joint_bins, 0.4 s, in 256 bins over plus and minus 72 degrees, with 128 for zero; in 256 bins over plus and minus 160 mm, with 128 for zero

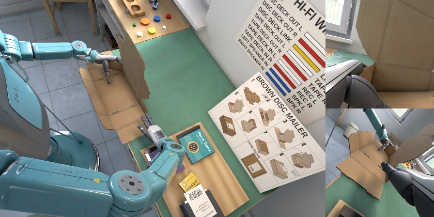R joints 83 41 -127 66 -12 41 69, 484 -235 809, 2 13 -99, 11 99 13, 29, tips 56 104 74, 27 143 97, 4 152 104. L joints 8 13 -8 74 99 -36 -35, 486 128 795, 17 -85 -49, -97 -7 -23, 96, tips 28 12 123, 21 -106 124, 4 -107 126. Torso joints 348. Base. Camera 289 -439 1660, 32 32 -89, 87 -47 14

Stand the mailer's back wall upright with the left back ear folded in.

129 120 129 115 119 132 140 78 128 128 128 128 128 128 128 128 128 128 128 128 128 128 128 128 255 122 128 127 128 128 128 128 128 128 128 128 128 128
